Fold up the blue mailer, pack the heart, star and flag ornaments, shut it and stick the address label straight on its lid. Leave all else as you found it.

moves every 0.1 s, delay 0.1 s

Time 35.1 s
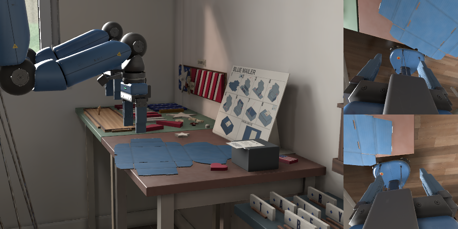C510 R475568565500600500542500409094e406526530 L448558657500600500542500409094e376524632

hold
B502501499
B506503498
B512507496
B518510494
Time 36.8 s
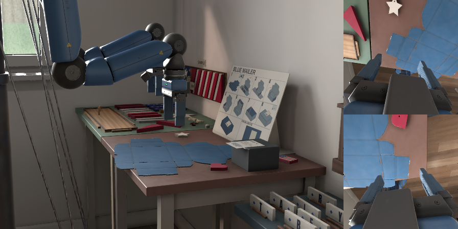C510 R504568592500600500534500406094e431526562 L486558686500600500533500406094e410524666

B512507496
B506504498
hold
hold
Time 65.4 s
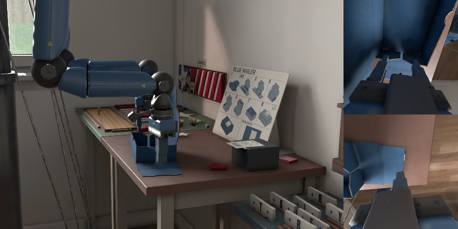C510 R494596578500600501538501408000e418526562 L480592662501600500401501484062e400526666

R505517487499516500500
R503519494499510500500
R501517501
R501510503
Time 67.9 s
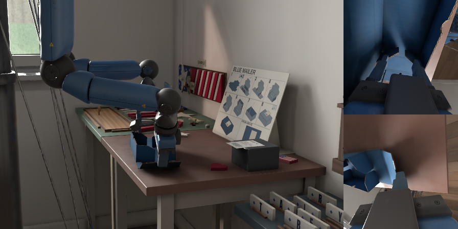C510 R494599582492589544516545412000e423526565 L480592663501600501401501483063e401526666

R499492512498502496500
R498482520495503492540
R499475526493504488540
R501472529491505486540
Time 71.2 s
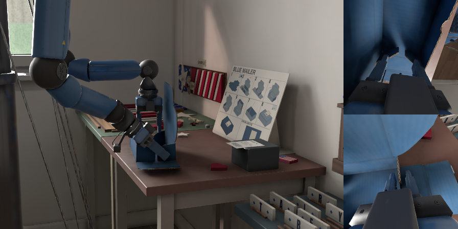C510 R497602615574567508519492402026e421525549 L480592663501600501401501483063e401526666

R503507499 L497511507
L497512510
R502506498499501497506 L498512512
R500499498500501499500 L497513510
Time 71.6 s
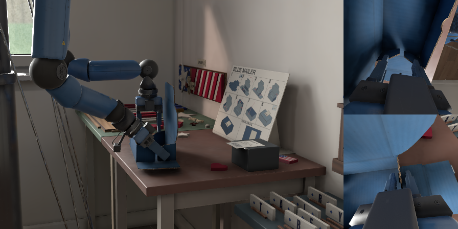C510 R497602615573568509519492402026e421525549 L480592664501600500401501484061e400526666

R498488498501501502500 L498513507
R495470499503501506500
R491458498503501511468
R492462489502500516500
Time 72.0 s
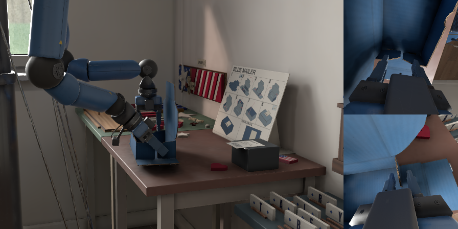C510 R495596615569572509518495402032e418524545 L480592666502600499401501484061e400526666

R496474479500500518500
R500487471498500519500
R503496465497500519500
R507504461496500519500
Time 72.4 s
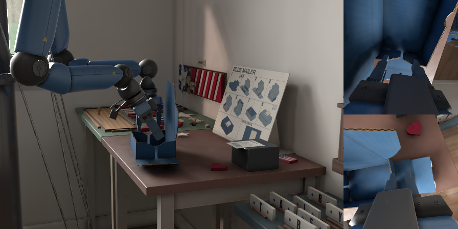C510 R492583606548587509519500402018e409522544 L480592666502600500401501484061e400526666

R509510457496500519500
R510516457496500520500
R509523460496500519500
R506534468496500518500
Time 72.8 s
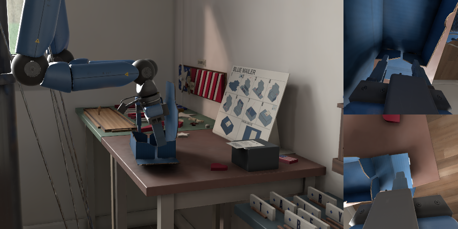C510 R494587587521598505519501402000e408524556 L480592666502600500401502484061e400526666

R503541477496500515500
R502535489497500509500
R502524499
R501513503
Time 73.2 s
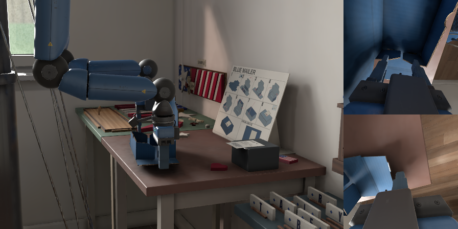C510 R496602577500600502519502402000e419526562 L480592666502600500401501484061e400526666

hold
R502500501499500500500
R502500501
R502501502
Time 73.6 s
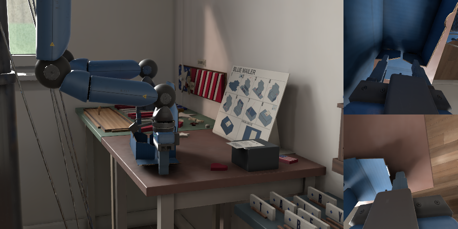C510 R495605577500600501519501402000e420526562 L480592666502600500401502484061e400526666

R502504505503500501500 L499513500
R502505508507501502500 L499513498
R501504509511501503500
R500501509514500503500
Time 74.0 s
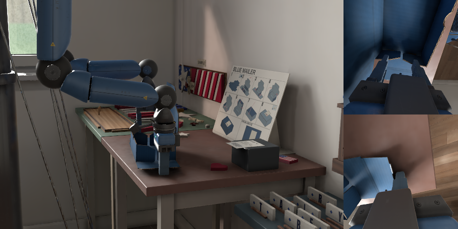C510 R496606579499600506518506402000e421526563 L480592666502600500401502484061e400526666

R500497509516500503500
R500494509516500503500
R500492511516500503500
R499491513515500503500
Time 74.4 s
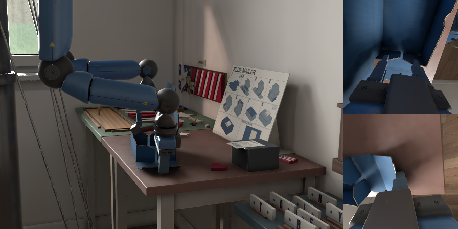C510 R495604582495596528517529406000e422526564 L480592666501600500401502484061e400526666

R499493515513500503500
R499495514510499502500
R500497509505499501500
R501499504
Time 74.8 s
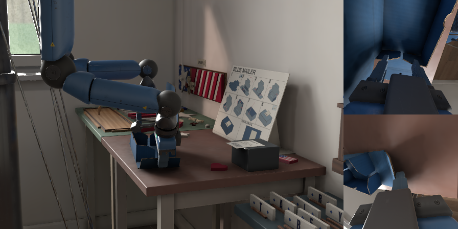C510 R494600587491588546516547413000e423526565 L480592666501600500401501484061e400526666

hold
hold
R501491503496502496500
R500480506492504492540
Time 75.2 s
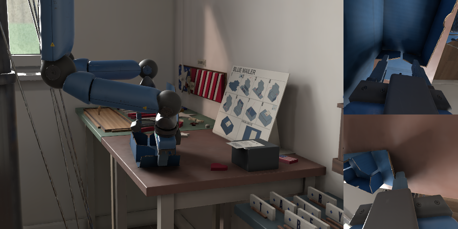C510 R494600587491588547516548414000e423526565 L480592666501600500401501484061e400526666

R500473513490505489540
R501471519489505486540
R502474524489504485540
R503479528490504485540
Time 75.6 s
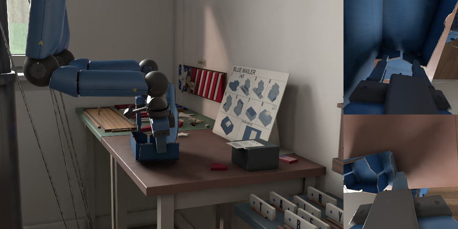C510 R494589592509594534517532407004e410525562 L480591666501600500401501484062e400526666

R504485532490503484532
R503491534491502484500
R502498534491502483500
R502505533492502483500
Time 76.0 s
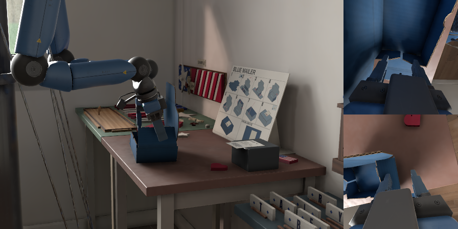C510 R494581605533593518518513402050e408523550 L480592666501600500401501483061e400526666

R503515529495501482500
R504523524496500482500
R507532518496500485500
R511536511496500489500
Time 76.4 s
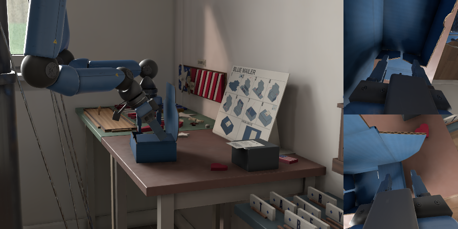C510 R494586617558581509518499402050e417524546 L480592666501600500401501483061e400526666

R510530502496500494500
R507521495495500497460
R505513492496500499460
R503508493497500500460
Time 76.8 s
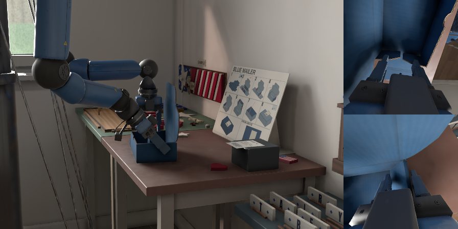C510 R497598618567574504517490402050e422525551 L480592666501600500401501483062e400526666

R502505495
R502503497499500500460
R502501499499500500471
hold
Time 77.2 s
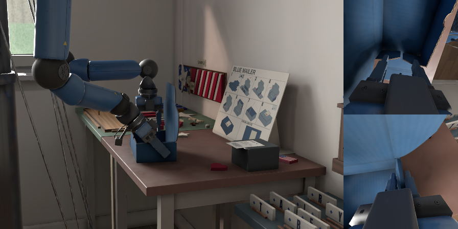C510 R497600615568574503517487402017e421525551 L480592666501600500401501484061e400526666

R502501503
hold
hold
hold
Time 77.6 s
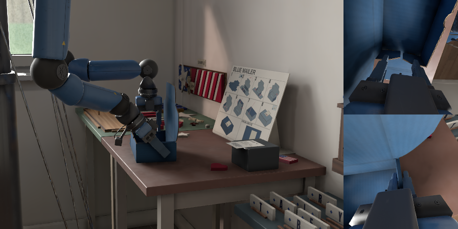C510 R497600615567574505518490402015e421525550 L480592666501600501401501483061e400526666

hold
R502503502499500496507
R503505501500500491500
R503508500500501490500
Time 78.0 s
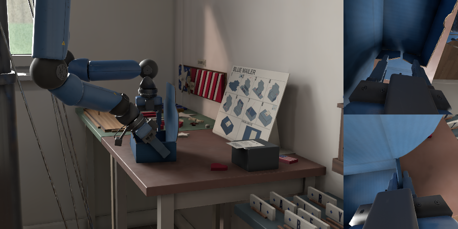C510 R497600615568573506519491402015e420525550 L480592666501600501401501484061e400526666

R502513500500501491511 L499512500
R501515499
R501514498
hold
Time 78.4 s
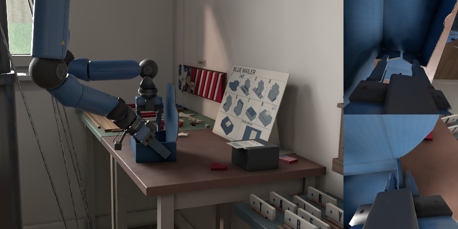C510 R498601616572569509520492402026e421525549 L480592666501600501401501484062e400526666

R502513497
hold
hold
R503505499495503497500
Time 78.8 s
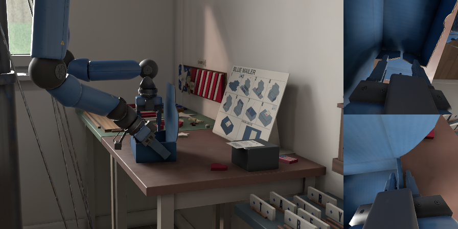C510 R497601616571570510520494402026e420525549 L480592666501600501401501484062e400526666

R502499501492503501474
R503497502495503501500
R504498502498503501500
R504498500
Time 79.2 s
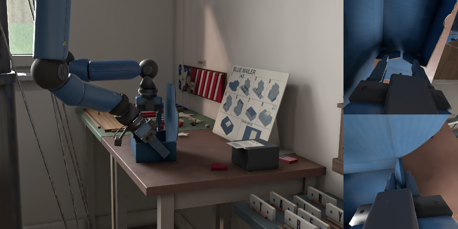C510 R497601616567574504519488403026e421525551 L480592666501600500401501483061e400527666

R503499501
R503501500
hold
hold
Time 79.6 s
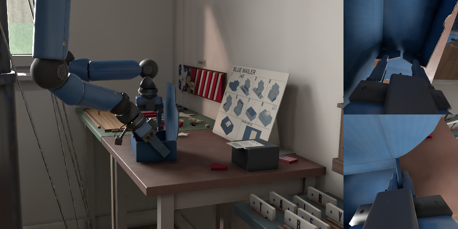C510 R497600616567574505518490402015e421525550 L480592666501600501401501483062e400526666

R503504500499500495500
R503506500500500491500
R503508499499500489500
R503512499498501490500
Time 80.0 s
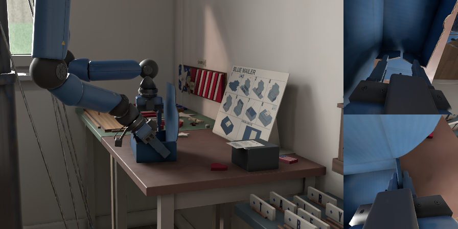C510 R497600616569572507519491402015e421525550 L480592666501600501401501483062e400526666

hold
R502513498
hold
hold
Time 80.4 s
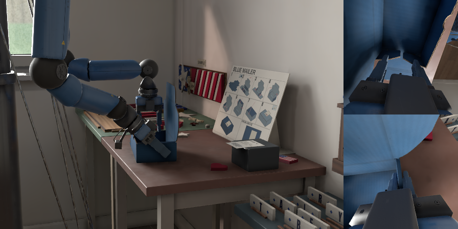C510 R498600616572569508519491402015e421525550 L480592666501600501401501483062e401526666

R501514497498501494510
R501514497498501494505
R501515496497502495500
R502514495
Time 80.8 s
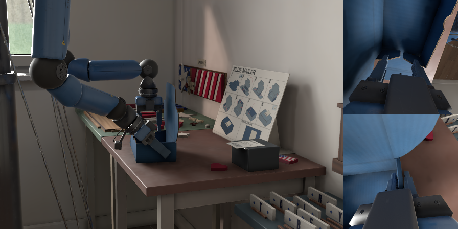C510 R498601616572569508520491402025e421525549 L480592666501600501401501483062e401526666

hold
R502512495
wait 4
R502505498497503499480
R502499501496503504500
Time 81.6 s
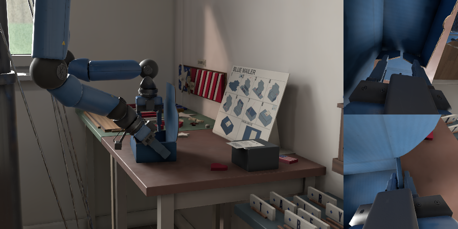C510 R498601616572569508520490402020e421525550 L480592666501600500401501483062e401526666

R503497502497503503500
R503497501498502500500
R502499502
hold
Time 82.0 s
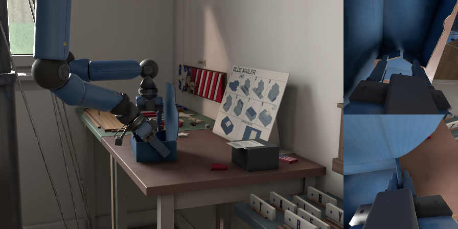C510 R497600616568574503518488402015e421525551 L480592666501600500401501483062e400526666

R502502500
hold
hold
R502503500498500499508
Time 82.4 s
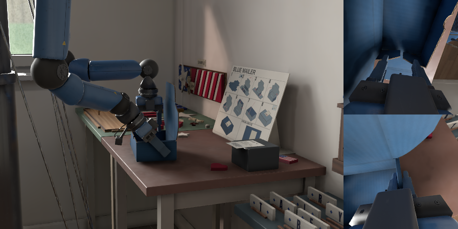C510 R497600616567574505518490402014e421525550 L480592666501600500401501483062e400526666

R502504500
R502504499498500497500
R502504500498500495500
R502505500499500494508
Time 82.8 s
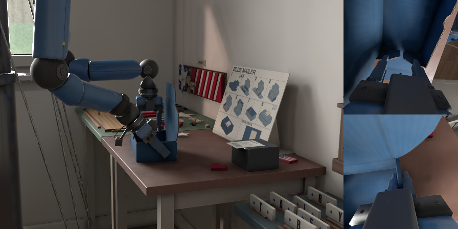C510 R497601616568573506519490402016e421525550 L480592666501600500401501483062e400526666

R502507500
R501508500499501496500
hold
R501507500500500498508
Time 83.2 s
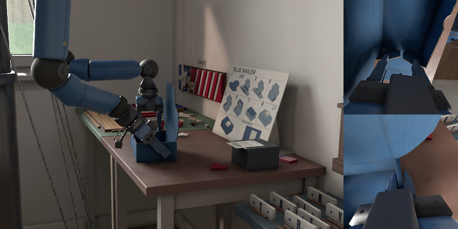C510 R498601616571570505518489402017e421525550 L480592666501600500401501483062e401526666

hold
hold
hold
hold
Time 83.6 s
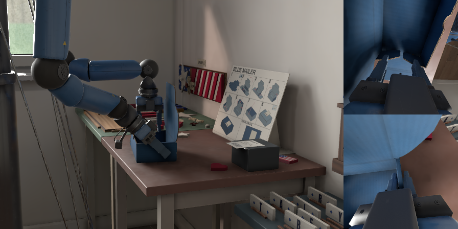C510 R498601616571570506518489402017e421525550 L480592666501600500401501483062e401526666

R501509499500500496500
R500511499501500495500
R500513499501500495500
R500514498501500495500
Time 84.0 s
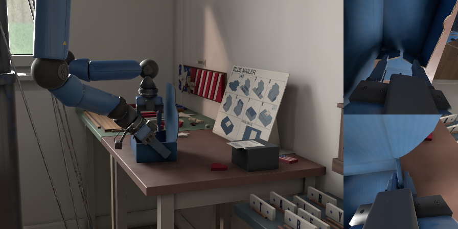C510 R498601616572569507518490402018e421525550 L480592666501600500401501483062e401526666

R500514498500500495508
hold
R502501502500500500500 L502501502500500500500
hold
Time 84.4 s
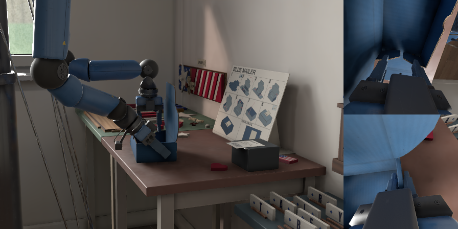C510 R498601617572569508519491402018e421525550 L480592666501600501401501483062e401526666

R503500502500499498508
hold
hold
R500504500500500499490 L499496503500500501511
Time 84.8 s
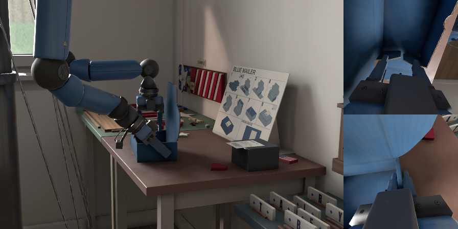C510 R498601617571570508519492402016e421525550 L481591666501600501401501483063e400527666

R500506500 L498491507500499501460
R501506498498500499493 L497489515500493500460
R501507498498500498493 L495491521499486500460
R501507497498500498493 L496496523499483500460
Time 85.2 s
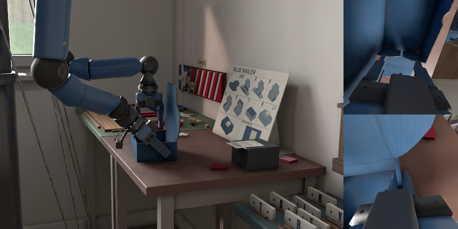C510 R498601618571570509519494402014e421525550 L480588670501600501402501479074e400526666

L496501522500482501460
R501507497 L496503520500481501460
L496503519500480500466
L497505518500480500500
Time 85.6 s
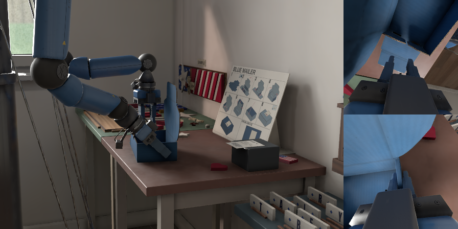C510 R498601618571570510520494402014e421525550 L477587679500600500412500453034e399526667

L497506516500481501500
R501506497497501498500 L498506515500481501500
L498507515501481500500
L498507514501481500500
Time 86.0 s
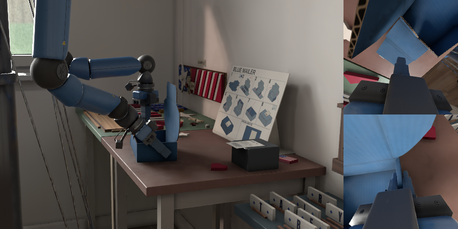C510 R498601618571570510520494402014e421525550 L476589686500600499430499429000e399526667

L498507514500481500500
L498508514500481500500
L498508513500481500500
L499507513500481500500
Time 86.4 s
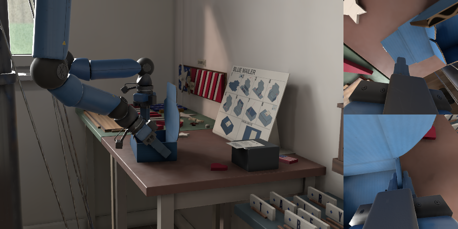C510 R498601618571570510520494402014e421525550 L474592692500600500453500412000e399526668

L499508513500481500500
L499508513500480500500
L498508513500480501500
L498508513500481501500
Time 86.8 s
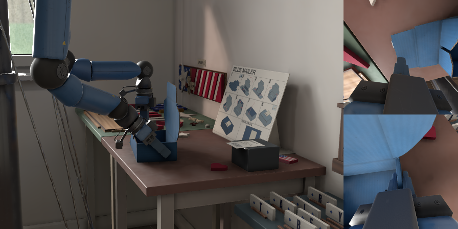C510 R498601618571570510520494402014e421525550 L473595698500600499481499402000e400526669

L498509513501482500500
L499512512501482500500
L499516509500484500500
L500517504500490500500
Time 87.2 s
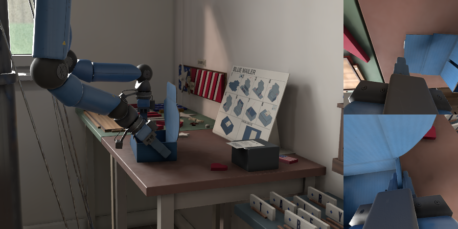C510 R498601618571570510520494402014e421525550 L472600704500600500510500401000e402526670

R502506497 L501516499
L501510498
hold
hold
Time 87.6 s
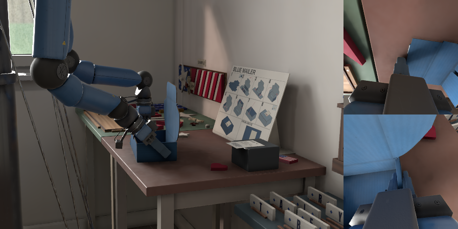C510 R498601618571570510520494402014e421525550 L472606704500600500519500402000e403526671

hold
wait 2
L502501501
L503501501
L502500501
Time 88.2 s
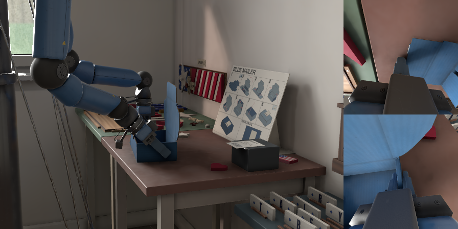C510 R498601618570570510520494402014e421525550 L472606704500600500519500402000e403526671

R502506497
hold
L501501500
L500503500
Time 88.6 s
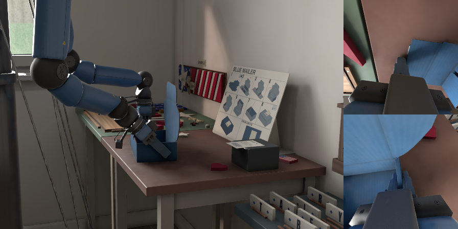C510 R498601618570570510520494402014e421525550 L473606704500600500519500402000e404526671

L500505499
L501504495
L502502491
L502500492
